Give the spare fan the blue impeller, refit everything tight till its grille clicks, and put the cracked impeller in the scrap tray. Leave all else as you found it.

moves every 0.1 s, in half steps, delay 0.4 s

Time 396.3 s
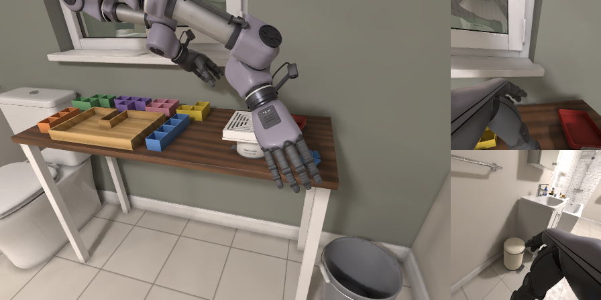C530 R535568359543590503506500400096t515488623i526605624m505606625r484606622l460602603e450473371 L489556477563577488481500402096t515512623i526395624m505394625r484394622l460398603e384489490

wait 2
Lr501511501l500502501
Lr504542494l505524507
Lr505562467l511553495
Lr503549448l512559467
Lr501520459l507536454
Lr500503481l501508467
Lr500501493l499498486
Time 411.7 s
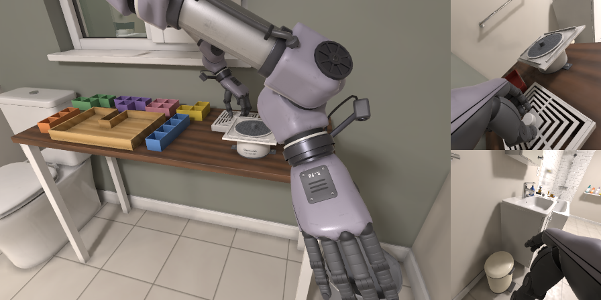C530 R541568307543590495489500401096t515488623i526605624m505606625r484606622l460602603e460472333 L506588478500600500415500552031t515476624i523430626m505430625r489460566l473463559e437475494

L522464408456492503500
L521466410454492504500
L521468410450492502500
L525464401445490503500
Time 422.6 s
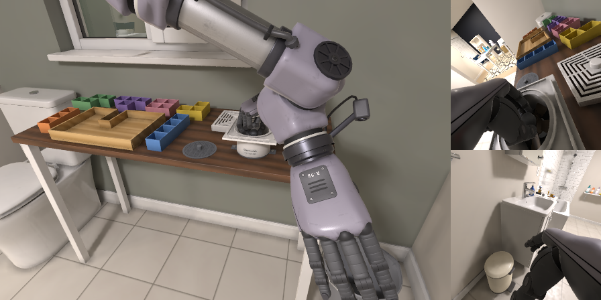C530 R541568307543590495489500401096t515488623i526605624m505606625r484606622l460602603e460472333 L517585430500600501600500506019t515473624i522440625m505438625r489460565l473462558e477494435

L500500500498490499500t503473490i499515494m500513494r500500497l500500498
L500500500500486500500t503475491i499514495m500512495r500499497l500499498
L499500497500476500500r500499497l500499498
L499500497500468500500t505471489i499516494m500514494l500499498
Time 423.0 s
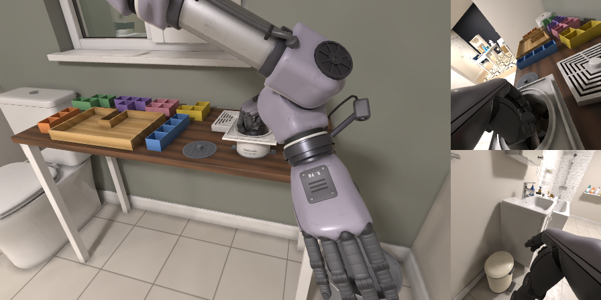C530 R541568307543590495489500401096t515488623i526605624m505606625r484606622l460602603e460472333 L517585430500600500600500507017t515471624i522440625m505439625r489460561l473462555e477494435

L498500499500456500500t504474491i499514495m500513495r500499498l500499498
L498500499500444500500l500499498
L500500500498430499500r500499499
L500500500498418499500t504471489i499515494m500514493r500499500
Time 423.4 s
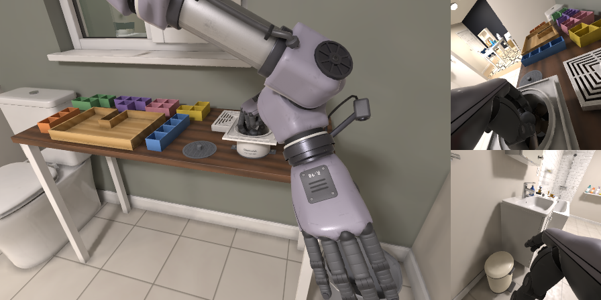C530 R541568307543590495489500401096t515488623i526605624m505606625r484606622l460602603e460472333 L517585430500600500597500523018t514472624i522440625m505438625r488459557l473461553e476494438

L500500500499404497500t505467487i499517494m500515493r500499500
L500500500501394498500t505464484i498519492m500517491
L500500500498386499500
L500500500498386499500
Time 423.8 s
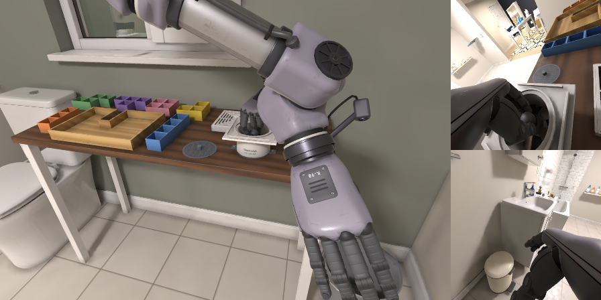C530 R541568307543590495489500401096t515488623i526605624m505606625r484606622l460602603e460472333 L517585429500600500575500566018t514472624i522440625m505439625r488458556l472460551e471494450

L500500500499388497500
L499500502501384498500
L499500502501392498500
L499502502501400498500
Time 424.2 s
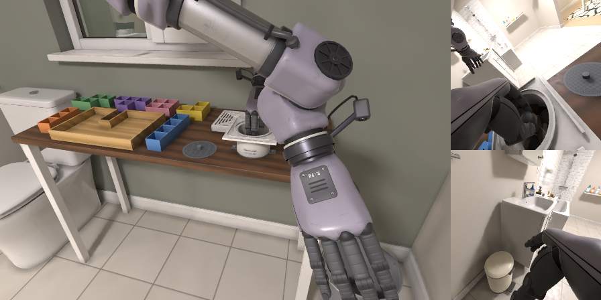C530 R541568307543590495489500401096t515488623i526605624m505606625r484606622l460602603e460472333 L517585429499600500507500600017t514471624i522440625m505439625r488457556l472460551e456493465

L499502502502410496500
L498500504502420496500
L498500504503428499500
L498500504503430499500
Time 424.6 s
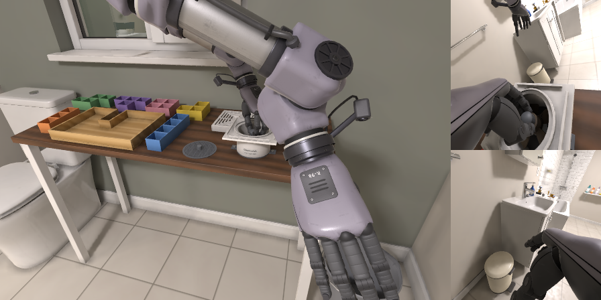C530 R541568307543590495489500401096t515488623i526605624m505606625r484606622l460602603e460472332 L518585429499600500441499581017t514471624i522440625m505438625r488457556l472460551e442493467

L497500501503432499500
L497500501503432499500
L497500501503430499500
L497500501503420499500
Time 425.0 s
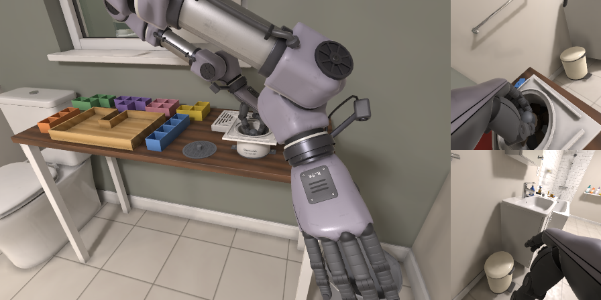C530 R541568306543590495489500401096t515488623i526605624m505606625r484606622l460602603e460472333 L518585429499600499405500530017t514471624i522439625m505438625r488457556l472460551e429495455

L497500501502402501500t507465485i498520492m500519491
L497500501502388501500
L497500501502386501500
L497500501502386501500
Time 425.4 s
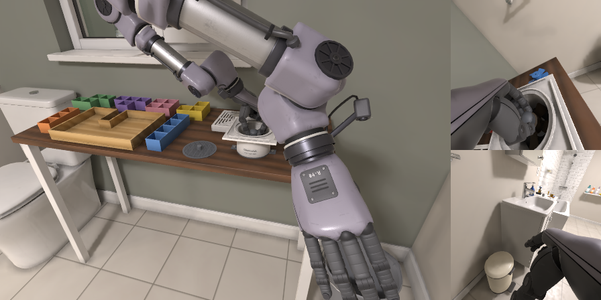C530 R541568307543590495489500401096t515488623i526605624m505606625r484606622l460602603e460472333 L518585429500600499402500479017t514471624i522439625m505438625r488457556l472460551e428496446

L498500499504386502500
L498500499503384504500
L498500499501384503500t503465484i498521491m500517491
L498500499501384503500
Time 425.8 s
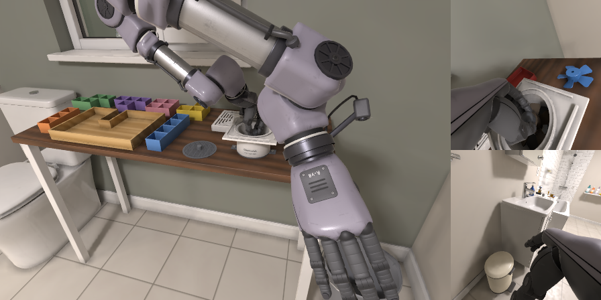C530 R541568307543590495489500401096t515488623i526605624m505606625r484606622l460602603e460472333 L518585430501600499447499415017t517471624i522439626m505439625r488457556l472460551e436498433

L498500499501386503500
L498498499501416503500
L498498499501458503500
hold
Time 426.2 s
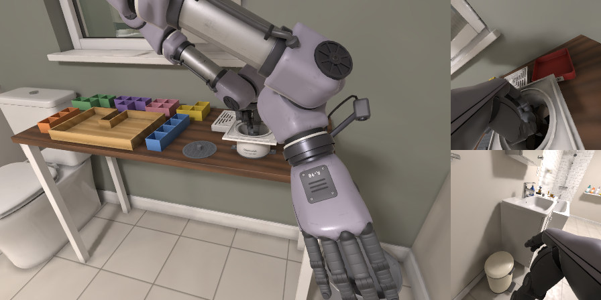C530 R541568307543590495489500401096t515488623i526605624m505606625r484606622l460602603e460472333 L518585430502600500528499404017t517471624i522439625m505439624r488457556l472460551e456498424

L498498499499500502500t502465485m500517492
hold
Lt502467486i498519492m500516492
L499500497t501483495i499509497m500508497
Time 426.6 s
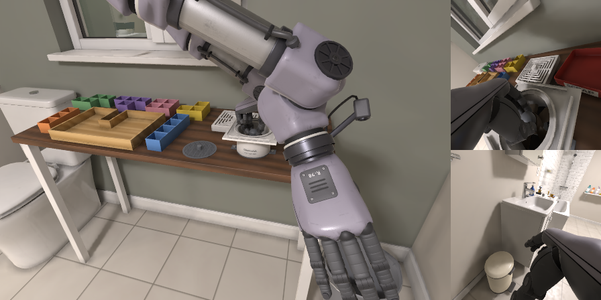C530 R541568307543590495489500401096t515488623i526605624m505606625r484606622l460602603e460472333 L518585430501600501562500422017t516471624i522439625m505439625r488457556l472460551e465496424

L498500499500504500500t501500500i500499500m500501500
L498500499500506500500m500499500
L501500498500506500500t500500499
L501500498500510500500t499500500i500499500m500499500
L501500498500520500500t499501500m500499500
L500500500500550500500t499504500i501495500m500495500r500500501l500500501
